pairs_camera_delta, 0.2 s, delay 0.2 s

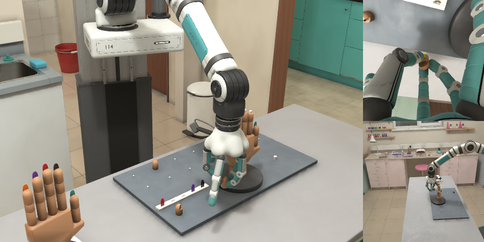R 108 149 1090, -1 91 42, 100 3 -5, 11, tips 0 -12 146, 97 -31 141, 8 12 146, -8 12 147, -99 -32 140. Base. Camera 685, 1 -90 -43

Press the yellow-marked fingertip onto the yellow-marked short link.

position x=+2 y=-95 z=-43 rotation rx=+0.1 ry=+0.4 rz=+0.3 grip=-1 thumb thumb_x=+0 thumb_y=+28 thumb_z=-21 index index_x=-8 index_y=+3 index_z=+4 middle middle_x=-14 middle_y=-21 middle_z=-18 ring ring_x=+16 ring_y=-24 ring_z=-20 little little_x=+6 little_y=+2 little_z=+3 | base forward=+0 left=+0 turn_left=+0.0
